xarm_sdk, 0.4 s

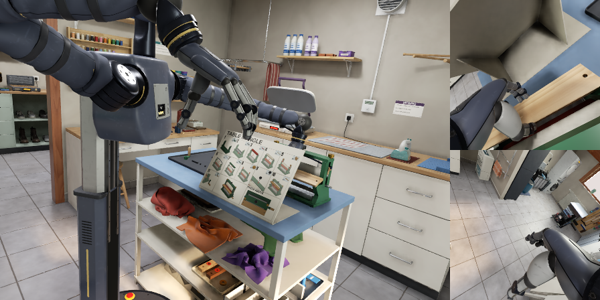R 392 -444 415, 0 0 -100, 100 0 0, 96, tips 15 -12 123, 21 106 124, 4 106 125, -13 107 122, -28 104 102. L 606 339 127, 25 33 -91, 57 71 41, 49, tips 14 -13 124, 24 -78 125, 6 -78 125, -10 -43 56, -22 -42 51. Base. Camera 485 -928 499, -14 96 -24, 98 17 10
right.set_servo_cartesian([392.1, -444.2, 415.4, -180.0, 0.0, 90.0])
right.set_gripper_position(850)
right.move_thumb(14.9, -12.1, 123.1)
right.move_index(21.1, 105.7, 124.2)
right.move_middle(3.9, 106.3, 125.3)
right.move_ring(-12.5, 106.7, 121.6)
right.move_little(-28.2, 104.4, 102.2)
left.set_servo_cartesian([606.0, 338.6, 126.8, 155.7, -0.7, 141.9])
left.set_gripper_position(438)
left.move_thumb(13.6, -13.4, 124.3)
left.move_index(24.3, -77.6, 125.5)
left.move_middle(5.8, -78.1, 125.2)
left.move_ring(-9.8, -43.2, 56.1)
left.move_little(-21.7, -41.7, 51.1)
base.move(0.0, 0.0, 0.0)

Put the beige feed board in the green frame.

right.set_servo_cartesian([392.0, -444.3, 415.4, -180.0, 0.0, 90.0])
right.move_thumb(14.9, -12.0, 123.1)
left.set_servo_cartesian([605.6, 338.5, 122.7, 155.6, -0.7, 141.6])
left.set_gripper_position(307)
left.move_thumb(17.9, -56.4, 110.4)
left.move_index(22.4, -54.8, 120.4)
left.move_middle(5.1, -57.1, 118.3)
left.move_ring(-9.9, -43.4, 56.0)
left.move_little(-21.4, -41.7, 51.1)
